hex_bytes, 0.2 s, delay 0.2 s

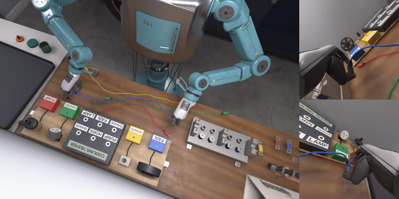R -338 848 397, -6 100 -3, -71 -6 -70, 4, tips 18 33 106, 18 59 108, 6 45 63. L 155 848 255, -10 96 -26, 45 28 85, 3, tips 18 -33 106, 18 -59 108, 6 -44 63. Base. Camera 927, 4 92 40, 100 -4 0

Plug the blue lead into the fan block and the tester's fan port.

9408117C77FB993850FFF8008008008008008008008008008097207E08179606C2FFF800800800800800800800800800800800800
